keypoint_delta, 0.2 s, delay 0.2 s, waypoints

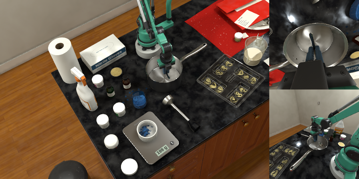R 25 1218 950, -3 100 8, -95 0 -32, 6. Camera 1314, -8 82 57, 99 10 0

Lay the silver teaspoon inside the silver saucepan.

R501564496491498511502499515
